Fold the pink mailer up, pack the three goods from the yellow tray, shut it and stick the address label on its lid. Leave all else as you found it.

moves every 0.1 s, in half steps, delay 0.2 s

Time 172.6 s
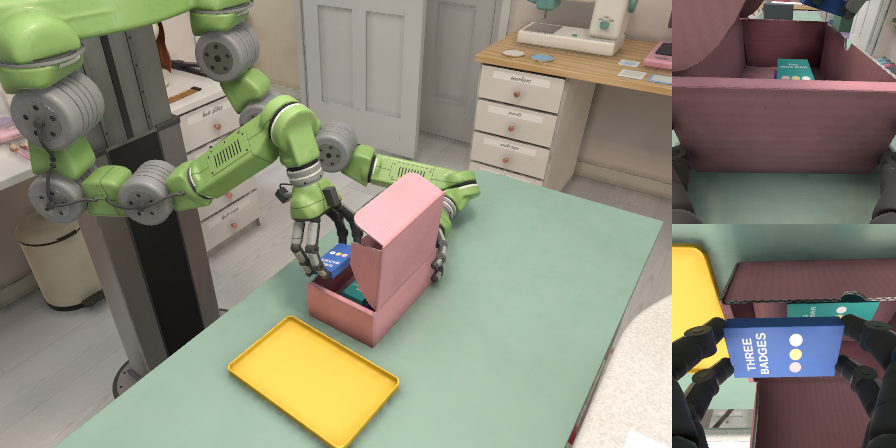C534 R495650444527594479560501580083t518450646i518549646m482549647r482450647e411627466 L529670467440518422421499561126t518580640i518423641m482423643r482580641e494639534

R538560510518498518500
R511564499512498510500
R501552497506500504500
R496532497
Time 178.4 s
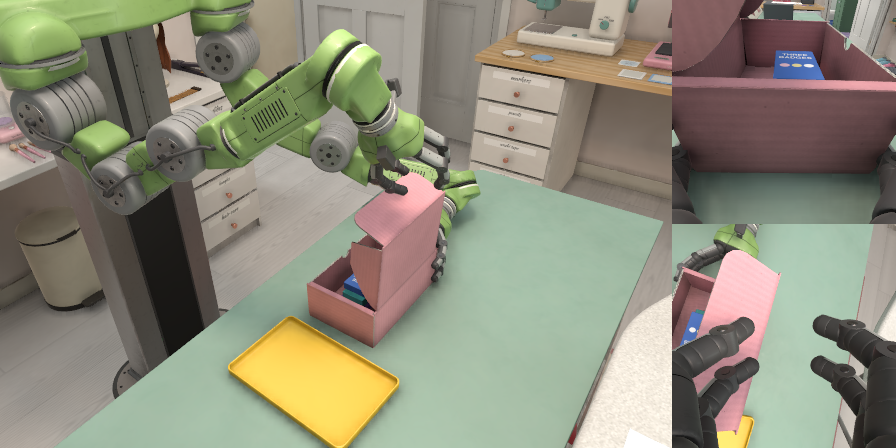C534 R531604435546581537588465467044t518471646i518530646m482530646r482471646e440590441 L529670467440518422421499561126t519580640i518423641m482423643r482580641e494639534

R506512490557538525500e506512468
R505514493559536529500e507514470
R505514493558534532500e508516471
R506516495557532534500e509514473
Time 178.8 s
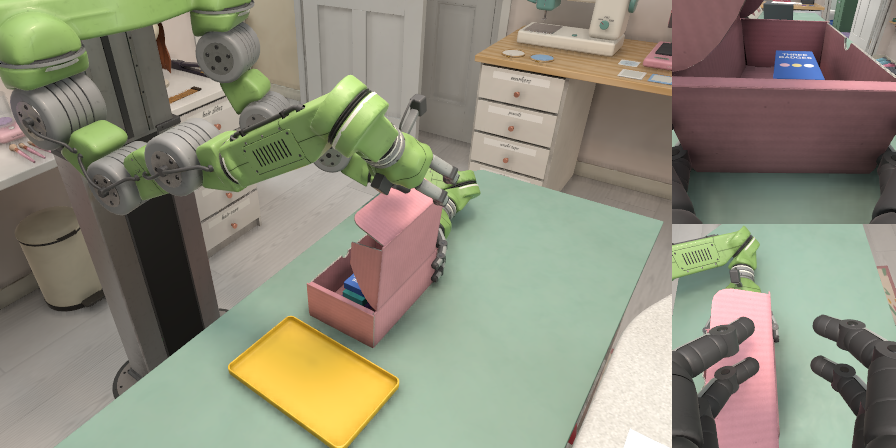C534 R533607433547567557575504433044t518471646i518530646m482530646r482471646e440592434 L529670467440518422421499561126t519580640i518423641m482423643r482580641e494639534

R509518496555530535500e511512477
R511520499552528537500e511506481
R513520505546524535500e513510485
R515518508537520529500e513508491
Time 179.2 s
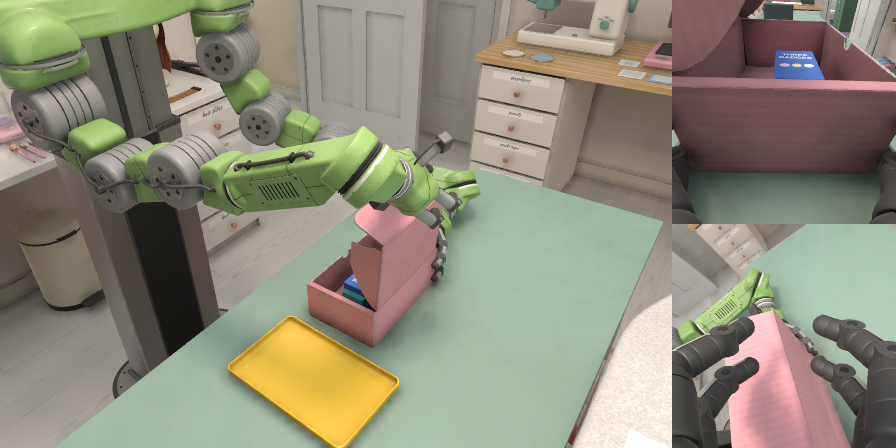C534 R535610433546553571552549430044t518471646i518530646m482530646r482471646e442595429 L529670467440518422421499561126t519580640i518423641m482423643r482580641e494639534

R513518509525516523500e513510496 Le504498498
R505508506513510513500e506502499
R499504503e502500499
Re502498499
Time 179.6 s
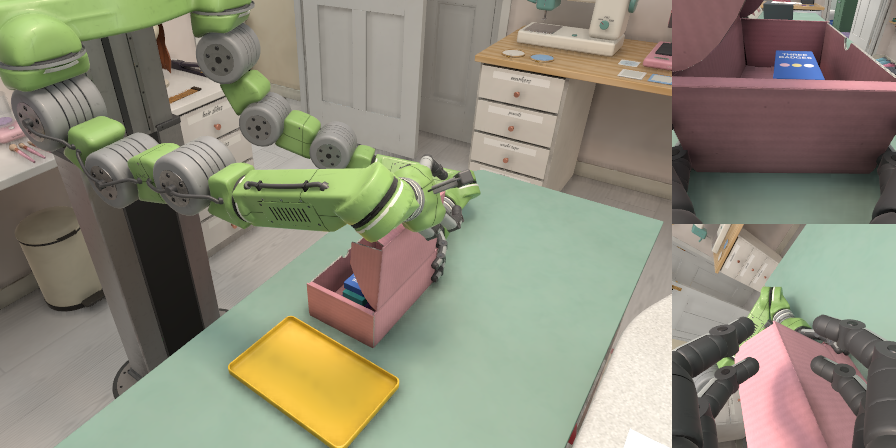C534 R539614434546545577530573439044t518471646i518530646m482530646r482471646e445596427 L530670467440518422421499561126t519580640i518423641m482423643r482580641e494639534

R496500502500500500500
hold
Lt499490504i501519506m501546507r501451509
hold
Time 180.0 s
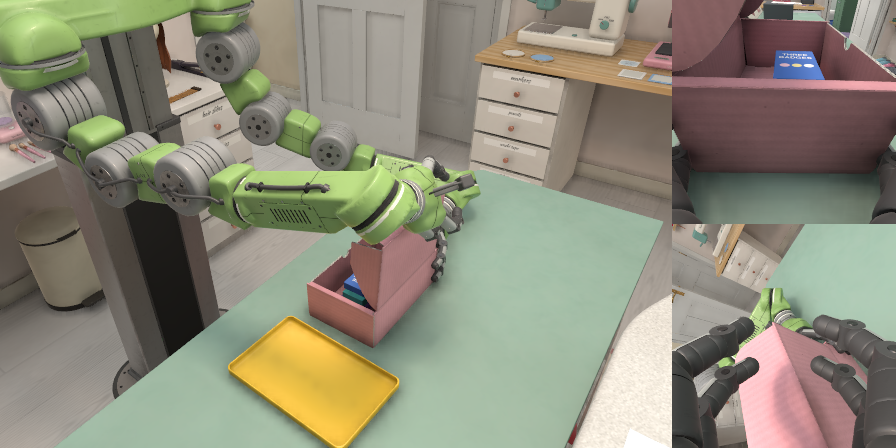C534 R539614434546545577529574439044t518471646i518530646m482530646r482471646e445597427 L530670467440518422421499561126t519580640i518423641m482423643r482580641e494639534

hold
R494498501
hold
R494498501
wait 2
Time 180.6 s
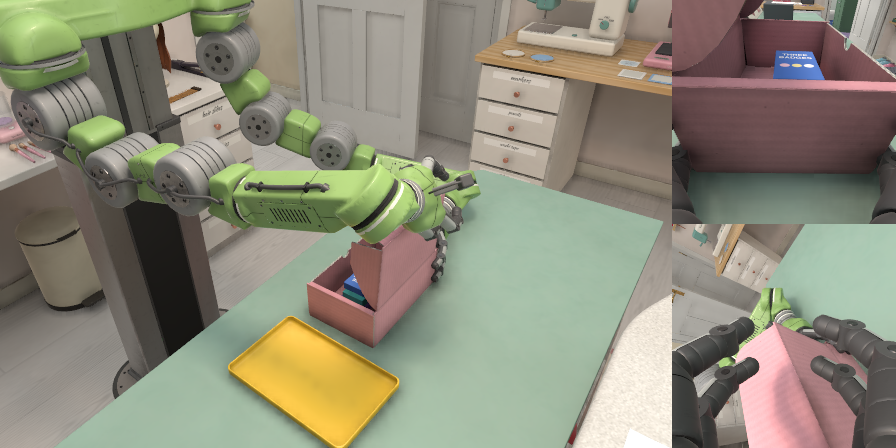C534 R539614434546545576529574439044t518471646i518530646m482530646r482471646e445597427 L530670467440518422421499561126t518580640i518423641m482423643r482580641e494639534

R481512512496496493500
R467528523493492486500
R453534532489488478500
R448528535485484474500e465580524 Le504496498
R447520533480480470500
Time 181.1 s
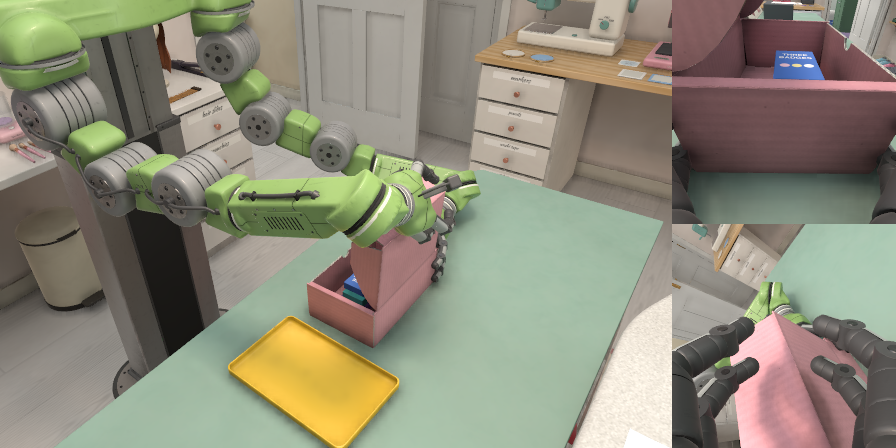C534 R535618437546545576536570438044t518471646i518530646m482530646r482471646e442603429 L530670467440518422421499561126t518580640i518423641m482423643r482580641e494639534

R451514531479476466500
R456510528476474465500
R457514526474474466500
R459516525472478465500
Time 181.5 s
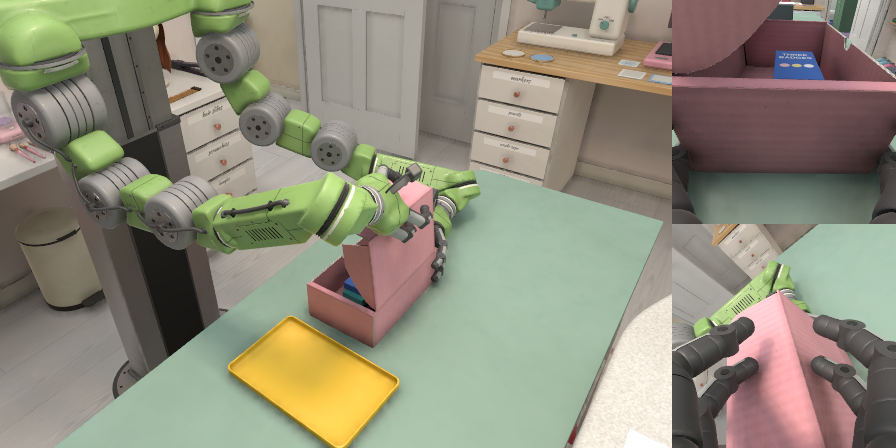C534 R525622443546545576558550435044t518471646i518530646m482530646r482470646e435617434 L529670467440518422421499561126t518580640i518423641m482423643r482580641e494638534

R461522524470482466500
R461524526467486465500
R463526525469488464500
R467530523469492464500m500498500
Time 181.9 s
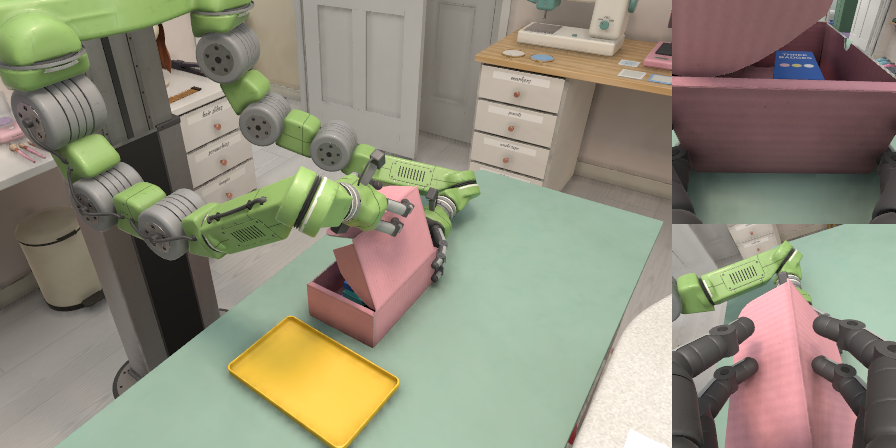C534 R517625448548549573575520437044t518471646i518530646m482531646r482470646e429626439 L529670467440518422421499561126t518580640i518423641m482423643r482580641e494638534

R470532520468494462500
R471534519470496461500
R475536517472496461500
R478536515472498462500m500498501r500501501
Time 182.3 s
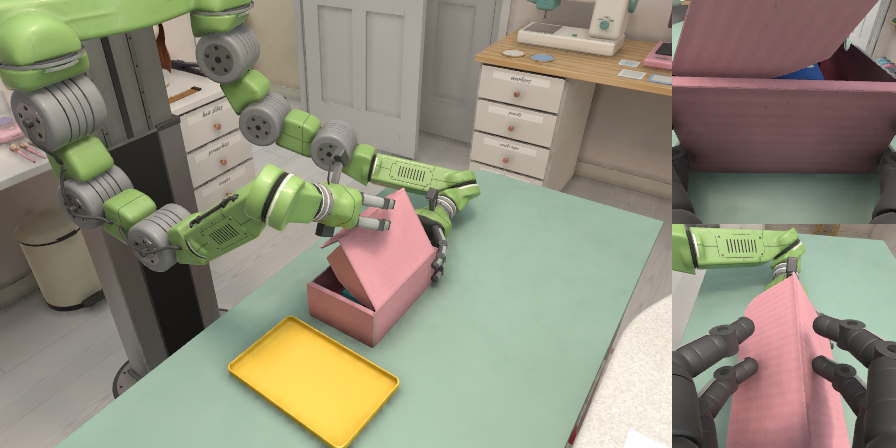C534 R511631453558551564579485440044t518471646i518530646m482531646r482470646e419638445 L529670467440518422421499561126t518580640i518423641m482423643r482580641e495638534

R480534514473500464500
R485534510475500468500
R487534506479500470500m500498500
R489534505484500477500
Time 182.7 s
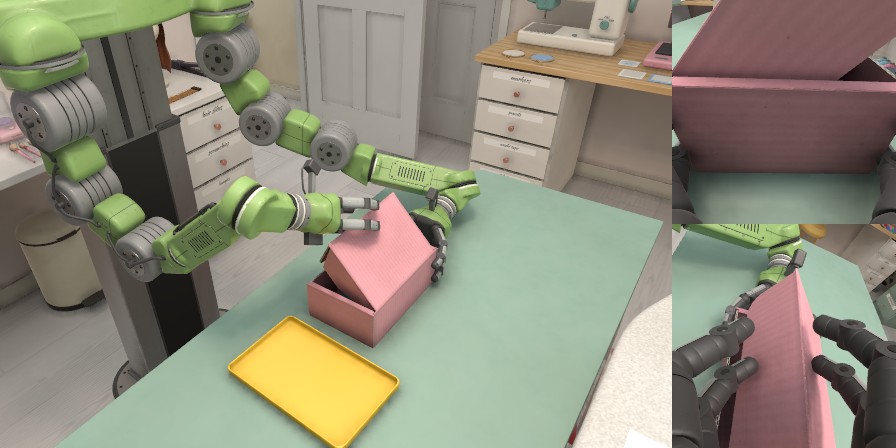C534 R507638456570546555571453447044t518471646i518530646m482530647r482470647e408650452 L529670467440518422421499561126t518580640i518423641m482423643r482580641e495638534

R490534507489500483500m500498499
R490532507499500498500r500502499
R492528506507500510500
R493518504507500510500
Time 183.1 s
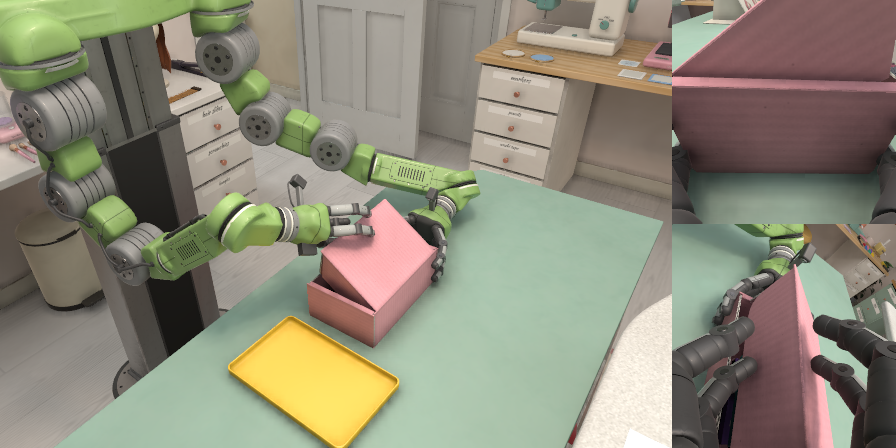C534 R506643457576541550564439453044t518471646i518530646m482530647r482469647e400657458 L529670467440518422421499561126t518580640i518423641m482423643r482580641e495638534

R496508502504500504500
Rr500503499
Rr500504499
R499502498504502504500m500496499
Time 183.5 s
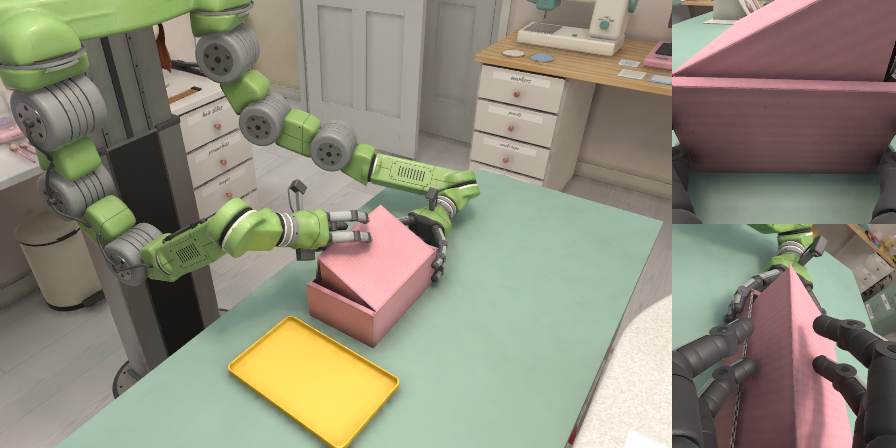C534 R504647458574543552566443451044t518471646i518530646m482531647r482468647e398657458 L529670467440518422421499561126t518580640i518423641m482423643r482580641e495638534

R499504498514502520500
R497506499527500536500r500504499
R497510499536500547500
R496514502538500550500r500499500
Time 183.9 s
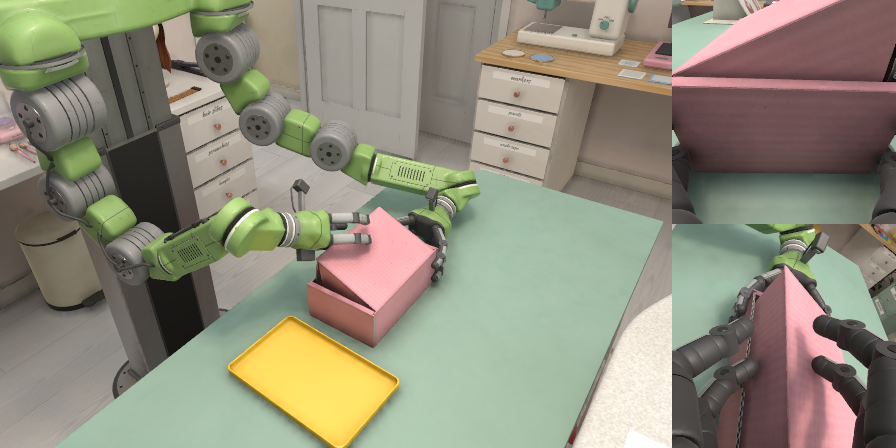C534 R504648458572544553569449449044t518471646i518530646m482531646r482470646e400656458 L529670468440518422421499561126t518580640i518423641m482423643r482580641e495638534

R496518502534500546500m500497500r500498501
R496520502528500539500
R496516500517500525500
R496502500
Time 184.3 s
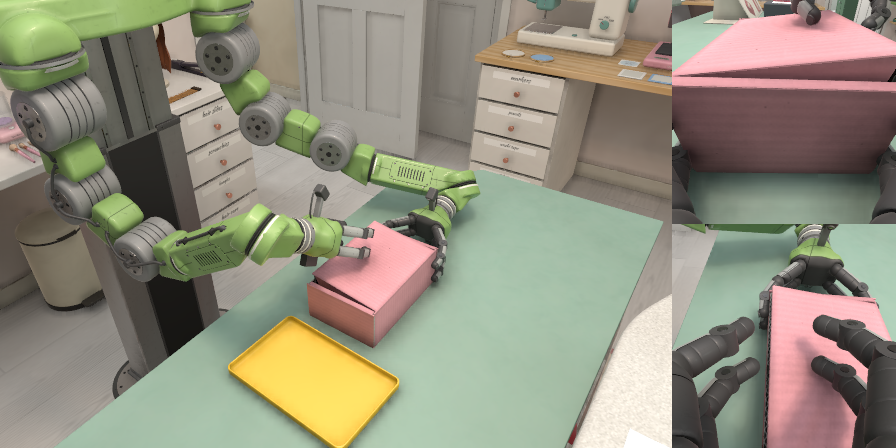C534 R504651459555551566580491441044t518471646i518530646m482531646r482471646e407650453 L529670468440518422421499561126t518580640i518423641m482423643r482580641e494639534

R496476500
R494452496
R488434486m500501500e516482483 Le502496499
R480434477m500502500
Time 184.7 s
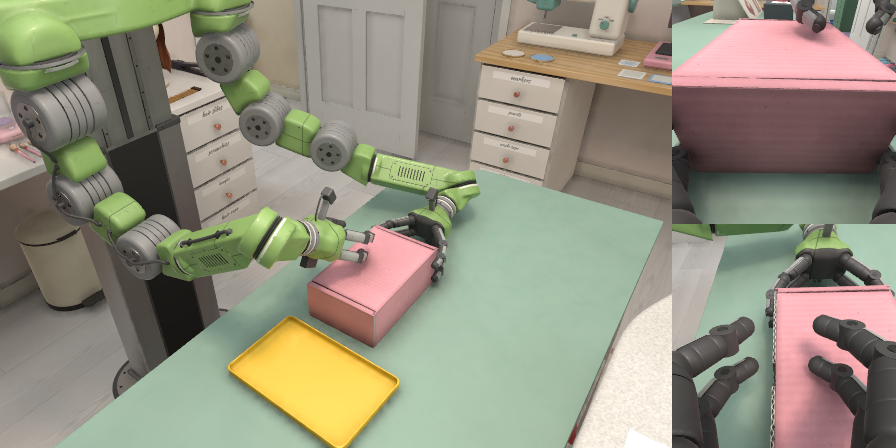C534 R503649459551552569580500440044t518471646i518530646m482528646r482470647e409648451 L529670468440518422421499561126t518581640i518423641m482423643r482580641e494639534

R478442473
R479452475
R488474484m500501500
hold
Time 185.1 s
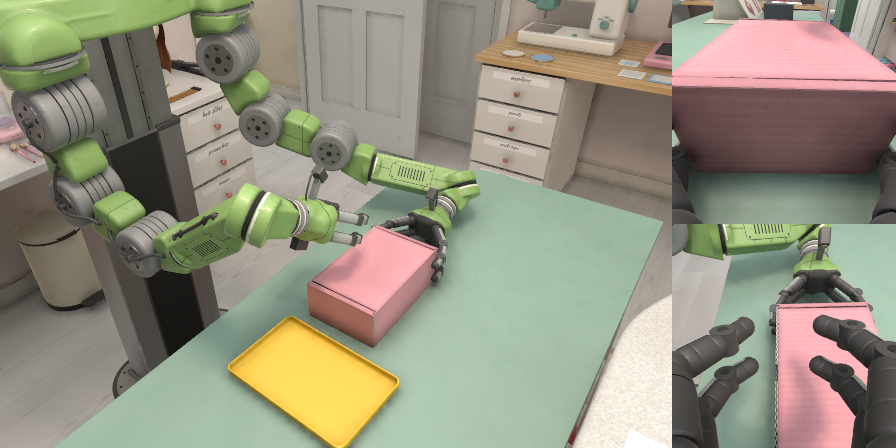C534 R500637454551552568580500440044t518471646i518530646m482529646r482470647e411643448 L529670467440518422421499561126t518581640i518423641m482423643r482580641e495638534

R498498501
hold
hold
hold
hold
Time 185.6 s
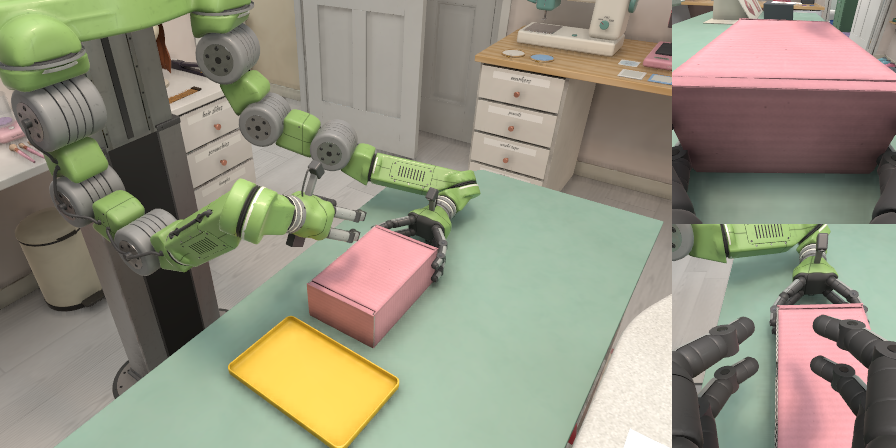C534 R499635453551552569580500440044t518471646i518530646m482530646r482470647e412641447 L529670467440518422421499561126t518581640i518423641m482423643r482580641e495638534

R498500501
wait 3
Lt500495502i500509504m500523507r500476508
Lt501500500i500500501m500500501r500500501
Lt500501499i500499500m500499500r500501499
Lt500501499m500499500r500500499
L497498499500500500500t500502499i500500501m500500501r500500499
Lt500502498i500499501m500499501r500501499
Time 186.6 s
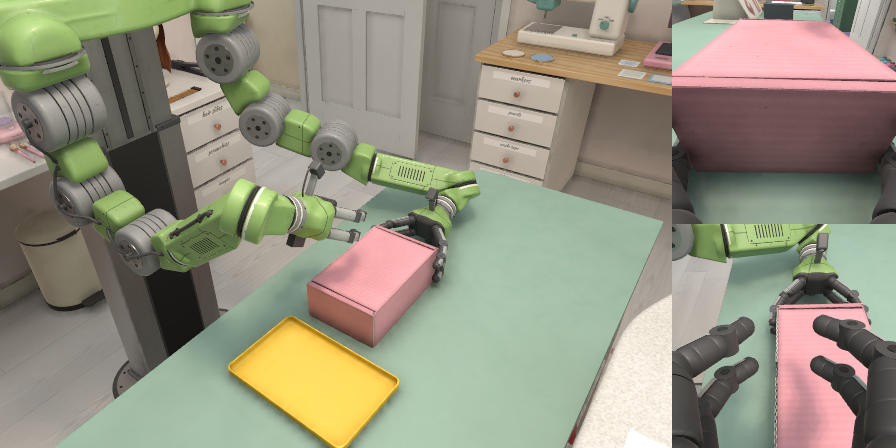C534 R499635453551552569580500440044t518471646i518530646m482530646r482470647e412642447 L530670467440518422421499561126t518583639i518419640m482420642r482584640e495638534

Lt500509494i500493499m500492496r500510494
L496498502t500510494i500488494m500486490r500517490
Lt500506497i500488492m500489491r500514492
Lt500500501i500496496m500496496r500504497
Lt500497503i500501499m500501500r500497502
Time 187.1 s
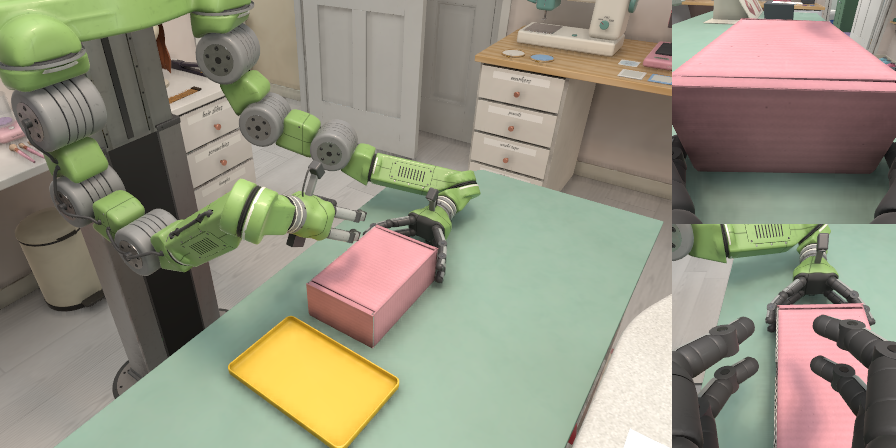C534 R499635453551552569580500440044t518471646i518530646m482530646r482470647e412642447 L530670467440518422421499561126t518591634i518412639m482412639r482593634e495638534

Li500503501r500495502
L505494511m500502501r500496502
L519488529m500501501r500496503
L529472541r500498502
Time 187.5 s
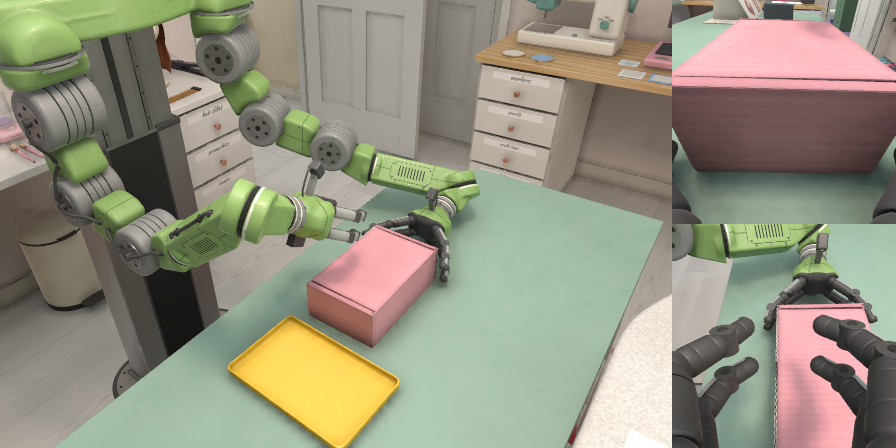C534 R499635453551552569580500440044t518471646i518530646m482530646r482470647e412642447 L529670467440518422421499561126t518591635i518409635m482408635r482595633e495638534

L531452545e526468516
L525430537e519466515
L515418526
L509414518
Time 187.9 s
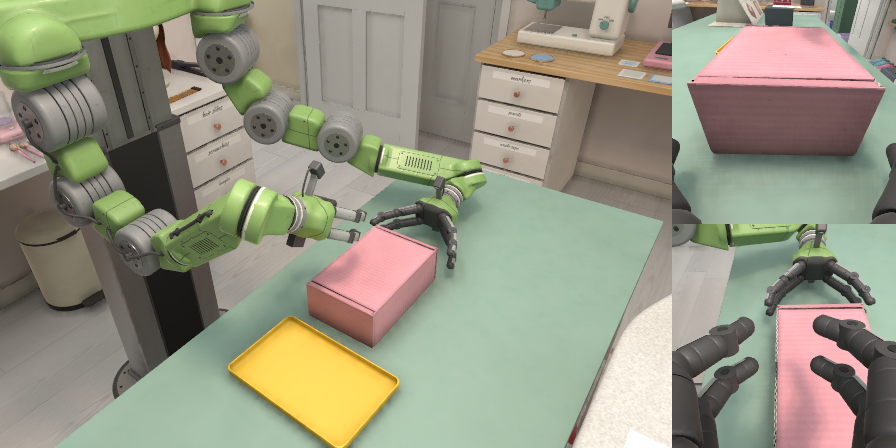C534 R499635453551552569580500440044t518471646i518530646m482530646r482470647e412641447 L534667473440518422421499561126t518590636i518409635m482409636r482591636e499633537

R497500499502500499500 L507420514
L506438508
Re502502499 L502470504e511462499
L498492501
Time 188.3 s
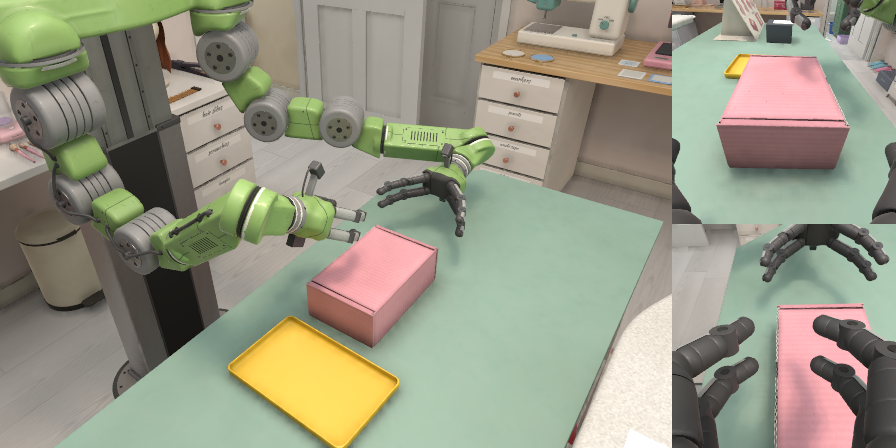C534 R499635453551552569580500441044t518471646i518530646m482530646r482470647e412641447 L538649479440518422420499560126t518590636i518409635m482409636r482591636e500624539

hold
L496498500
hold
hold
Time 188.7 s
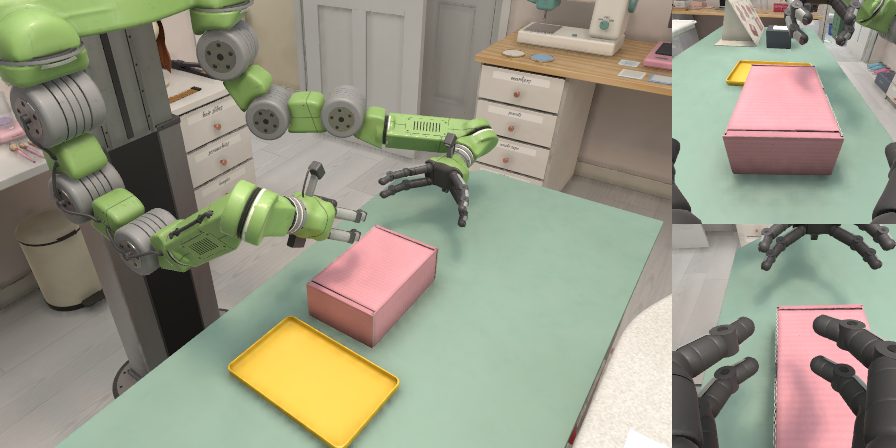C534 R499635453551551569580500441044t518471646i518530646m482530646r482470647e412641447 L539645479440518422421499561126t518590636i518409635m482409636r482591636e501620539

R480484481496500497500t500504500i500495500m500495500r500506500 L519494480513492489500t500495504i500504504m500506505r500493505
R460470460491502495500t500510500i500489500m500489500r500511500 L544490458527480478500t500490507i500510507m500512508r500487508
R442456437488504493500t500503500i500495499m500495499r500505499 L565486441539468467500t500489508i500511508m500513509r500486509
R430452425483506488500t500511497i500483495m500484495r500517495 L574488437547460464500t500489507i500512508m500514507r500487507
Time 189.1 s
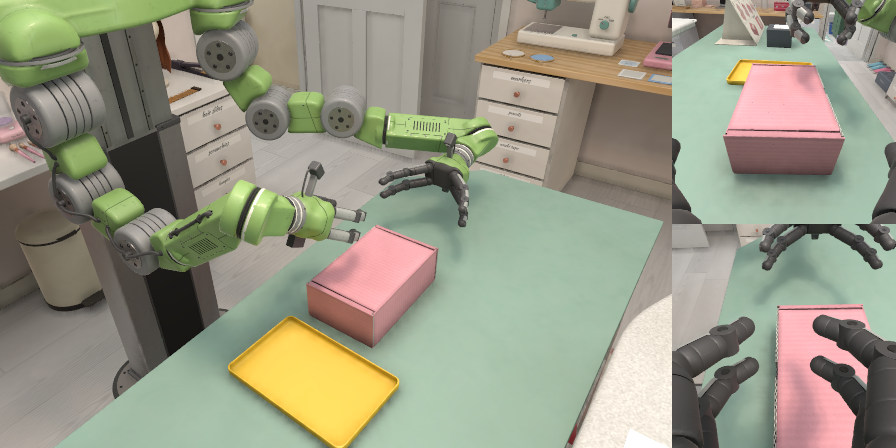C534 R498634452551552569580499441042t518471646i518529646m482529646r482471647e411641446 L540645478442521422420499560126t518589637i518410636m482410637r482590637e501621539

R424450419477508485500t500502500i500497500m500497500r500503500e471484477 L569486446542462468500t500491504i500512505m500513504r500488504
R423452417470512484500t500502501i500499501e465488479 L557486461531468476500t500491502i500513503m500513502r500488502
R423458416463516480500t500503500i500495500m500496500r500505499 L532492480518480487500t500493500i500512501m500511500r500488500
R420464415457520477500t500513495i500482493m500482493r500519492 Lt500496500i500511500m500512500r500489500
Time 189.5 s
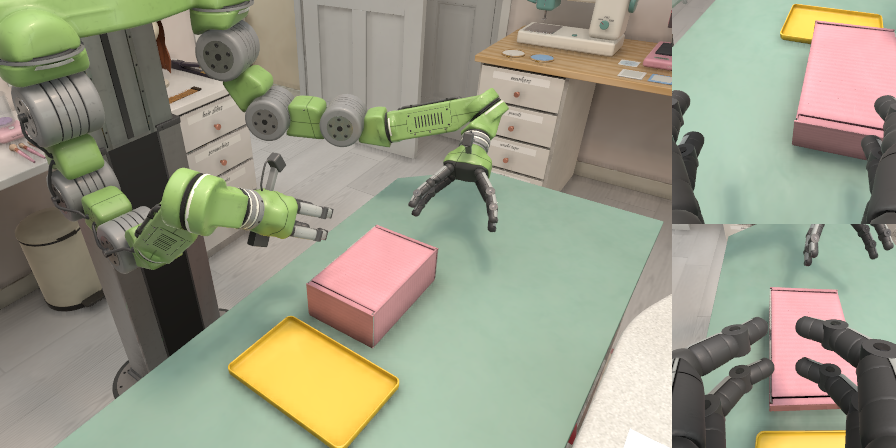C534 R486625437558555560577486438018t518482645i518516644m482516644r482485644e405637443 L555644467468554422409503540126t518575646i518424645m482427646r482573646e501622533

R418478416452524475500t500501500i500499500m500499500r500501500 Lt500496500i500512500m500512500r500489500
R417488414447528475500t500495502i500508503m500507503r500491503 Lt500493500i500512500m500512500r500489500
R419500413444530477500m500511504 L498498501t500490500i500512500m500512500r500489500
R419512413442532477500 Lt500489500i500512500m500512500r500489500
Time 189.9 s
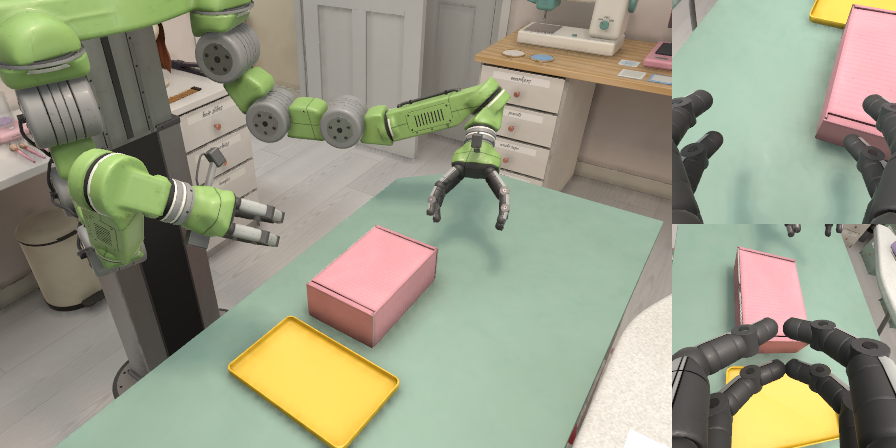C534 R471618419574558534563456436003t518489643i518507642m482508642r482493642e396639441 L559643464477562425406505533112t518567647i518440646m482442647r482558647e501622531

R420524415441534480500 Lt500490500i500513500m500512500r500489500
R423534416442536482500 Lt500491500i500512500m500512500r500489500
R425542416446534485500 Lt500491500i500512500m500512500r500488500
R428548417449534487500 Lt500490500i500512500m500512500r500488500
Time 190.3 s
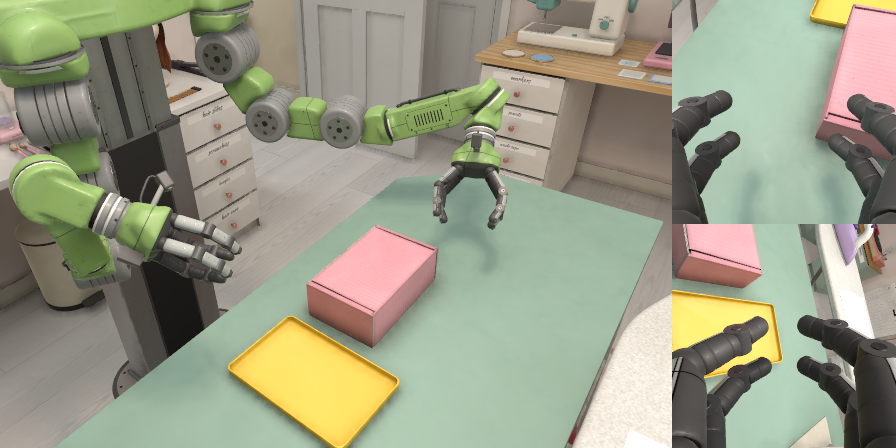C534 R455620400587550495540424448022t518481646i518518647m482518646r482481646e386651446 L560643464477562425406505533084t518554647i518455646m482457647r482545647e501622531

R431554416454534489500 Lt500490500i500512500m500512500r500488500
R436558416458532492500 Lt500490500i500512500m500512500r500487500
R440558420465528493500 Lt500488500i500512500m500512500r500487500
R448554427472524494500 Lt500488500i500512500m500512500r500487500
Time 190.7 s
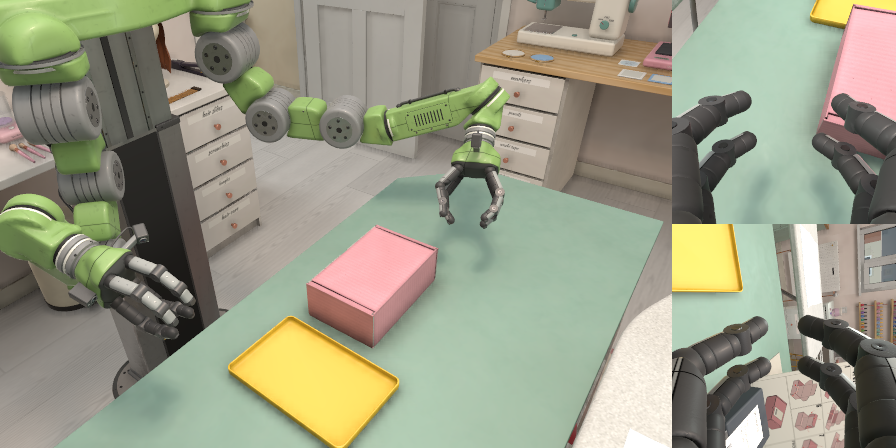C534 R443628384586535464524408468022t518481646i518519647m482519646r482481646e379664460 L559643464477562425406505533061t518544647i518467646m482469647r482532647e501622531

R461546439482520495500 Lt500488500i500512500m500512500r500487500
R472536452487514497500 Lt500488500i500510500m500506500r500494500
R482522473493510499500 Lt500488500i500505500m500505500r500495500
Lt500487500i500504500
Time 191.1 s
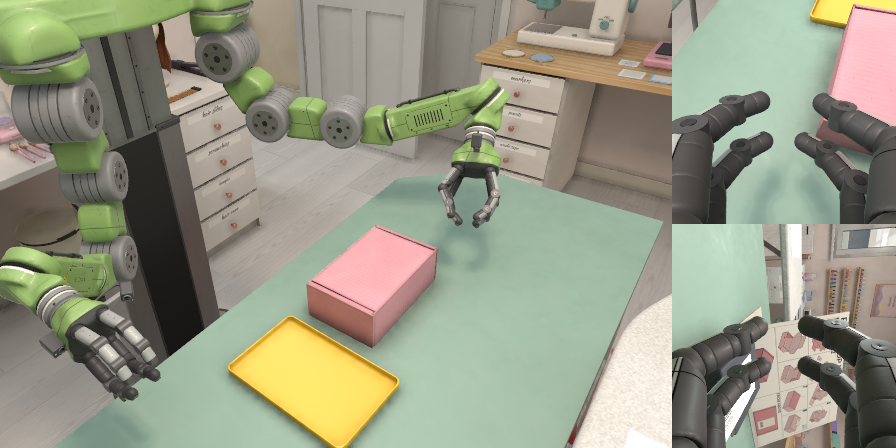C534 R432638368580521443515402486022t518481646i518519647m482519646r482481646e378668468 L560643464478562425406505533032t518529647i518481647m482484647r482517647e501622531

R498500501499502498500 Lt500497499i500506498m500506498r500493498
Lt500492496i500516493m500515493r500484493
Lt500498500i500501500m500500499r500499500
Lt500493498i500504498m500506497r500494497 B499499500
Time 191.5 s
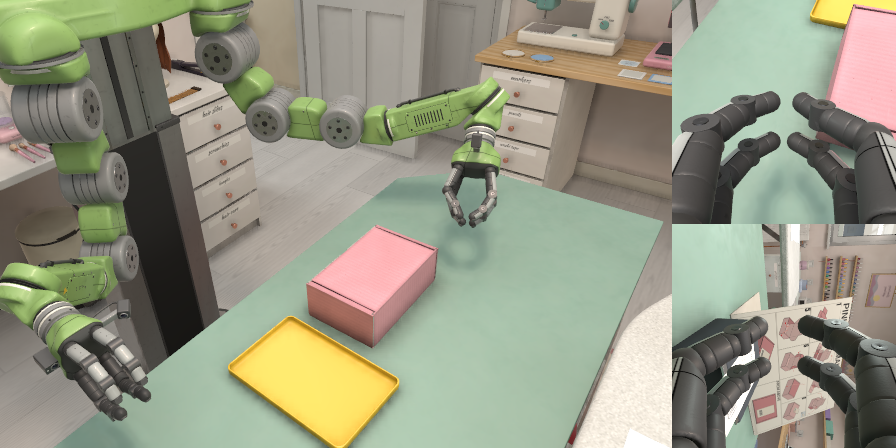C534 R429642363577517438514402489022t518481646i518519647m482519646r482481646e378668469 L560643464478562425406505533007t518513647i518490646m482491647r482510647e501622531

Lt500495499i500502499 B494492500
Lt500501501i500495502m500497502r500503501 B485480501
Lt500501501i500498501m500500501r500500499 B476467502
Lt500501501i500495502m500497501r500504501 B470460503
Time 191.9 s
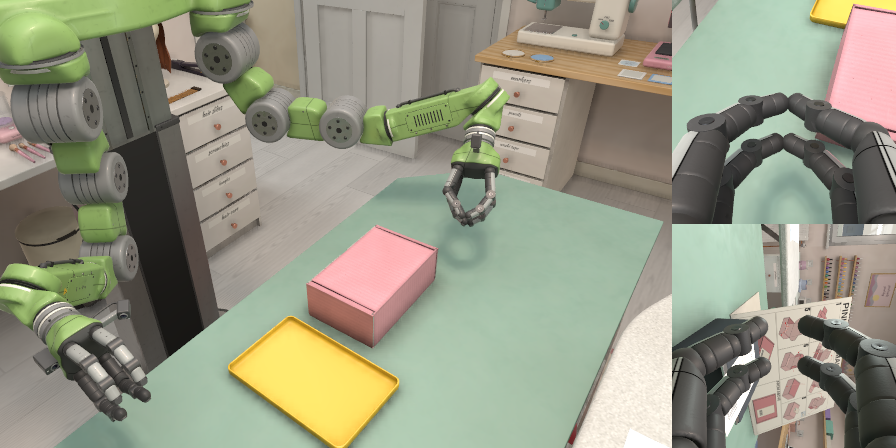C534 R429642363577517438513402489022t518481646i518519647m482519646r482481646e377668469 L559643464477562425406505533000t518509645i518496644m482493645r482506645e500622531

R487500495 B469459503
B473464502
Lr500501501 B482476501
hold
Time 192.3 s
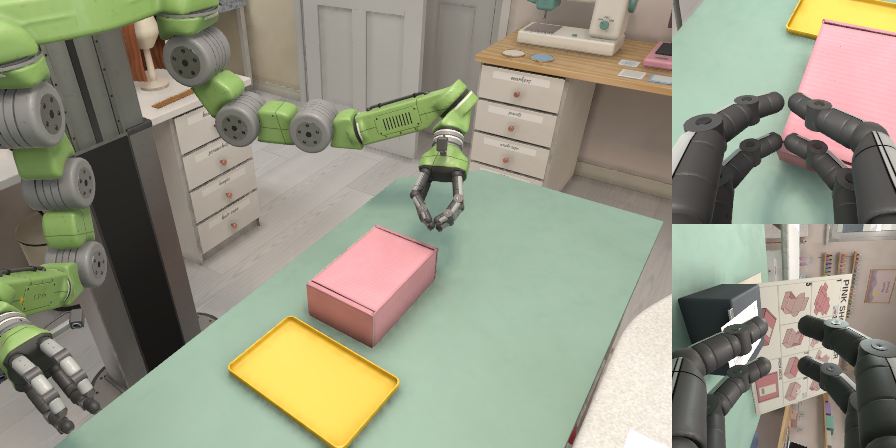C534 R413642359577517439513401489022t518481646i518519647m482519646r482481646e359668464 L543643460478562425405506532002t518510646i518492646m482492646r482508646e482623527

hold
hold
hold
hold
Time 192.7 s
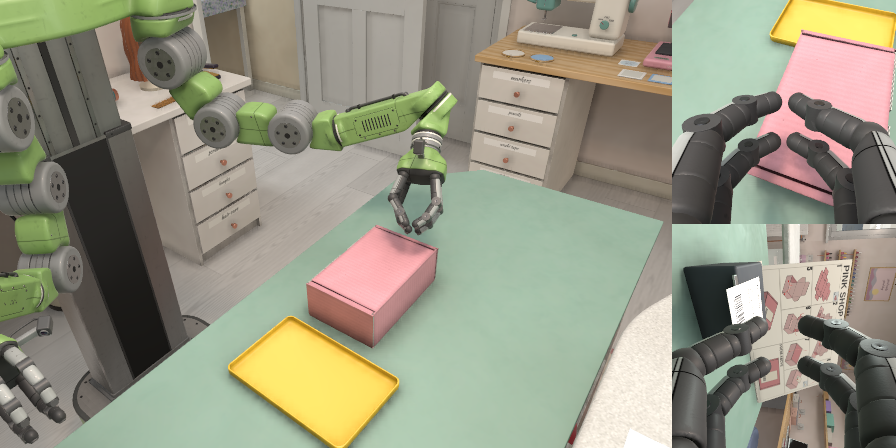C534 R403642355577517439513401489022t518481646i518519647m482519646r482481646e352668462 L533643458479562425405506532004t518510646i518490646m482490646r482510647e475622525

hold
hold
hold
hold
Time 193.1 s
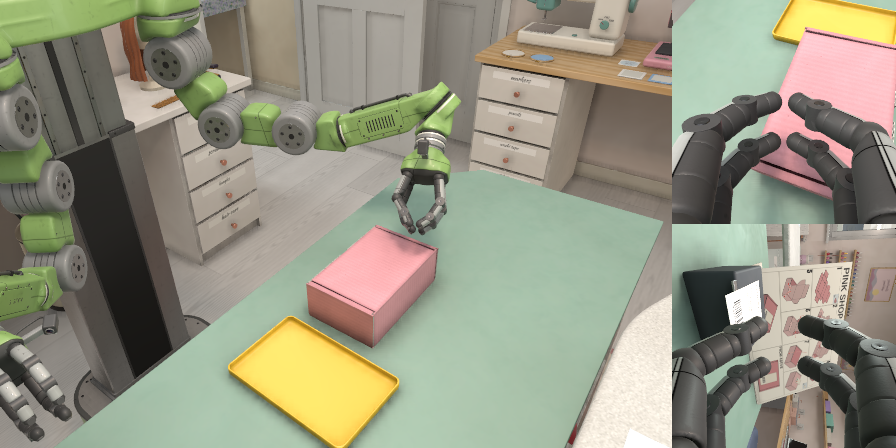C534 R404642356577517439513401489022t518481646i518519647m482519646r482481646e352668462 L534643458478562424405506532004t518510646i518490646m482490646r482510647e475622525

hold
R503524492
R509550482
R515566477
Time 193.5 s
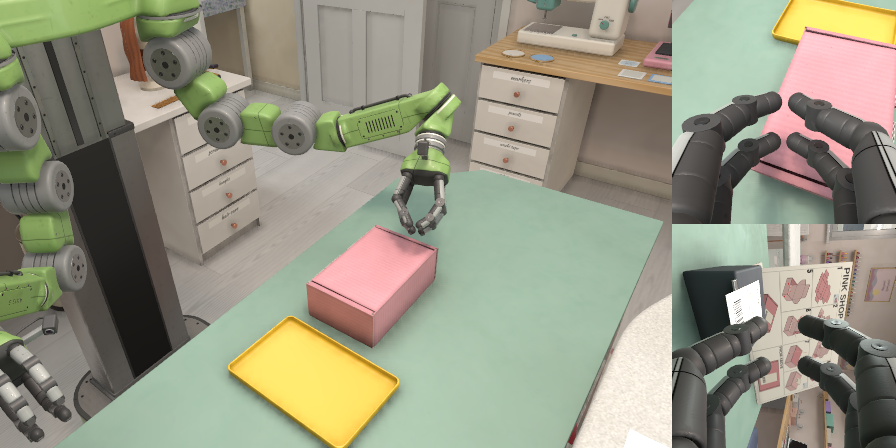C534 R405642356577517439514402489022t518481646i518519647m482519646r482481646e352668462 L534643458478562424405505532004t518510646i518490646m482490646r482510647e475622525

R518568473
R525558470
R532542466500502500500
R534522470
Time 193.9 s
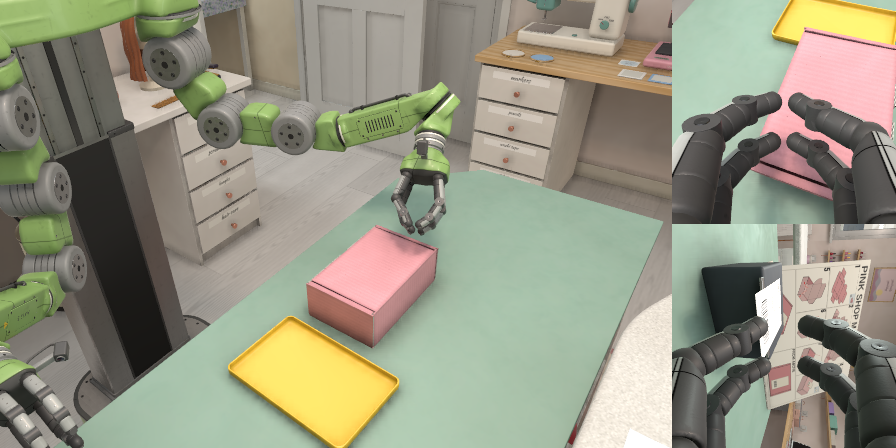C534 R407652352577517439513402489022t518481646i518519647m482519646r482481646e352669462 L534643458478562424405505532004t518510646i518490646m482490646r482510647e475622525

R531506476
R518498487
hold
hold
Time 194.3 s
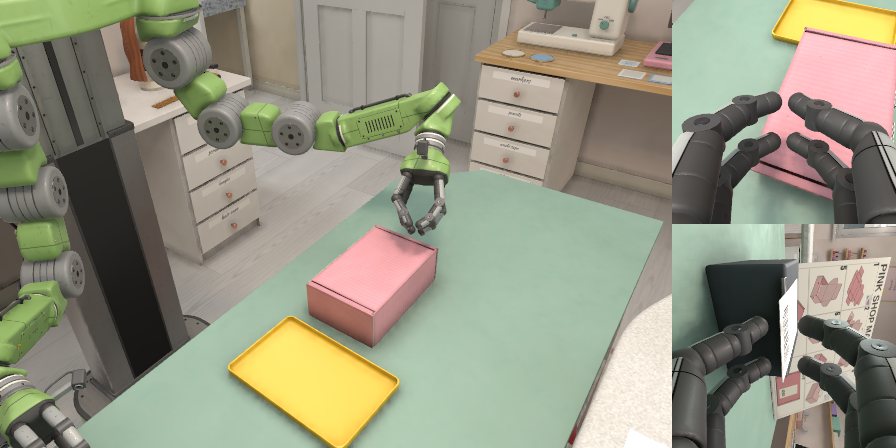C534 R414660346577517439513401489022t518481646i518519647m482519646r482481646e353669457 L534643458478562424405505532004t518510646i518490646m482490646r482510647e475622525

hold
Rt500502500i500497500m500498500r500502500 L496500496
Rt500504500i500495500m500496500r500504500 L496500491500502500500
Ri500495500
